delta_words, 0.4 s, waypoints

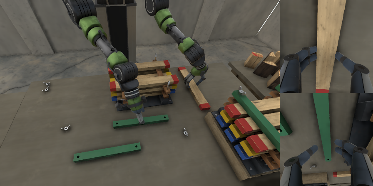R 22 564 351, 25 97 5, -16 -1 99, 43, tips 0 -31 145, 12 30 147, -12 29 147. L 347 603 610, 0 100 0, 98 0 19, 44, tips 0 30 144, 12 -31 146, -12 -31 146. Base. Camera 629, 2 75 66, 100 -3 0

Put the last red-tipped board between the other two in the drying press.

R right 0 open 1t500500500i500500500m500500500 L left 53 up 128 near 4 cw 15 close 15t500476492i500521495m500521495 B500500500
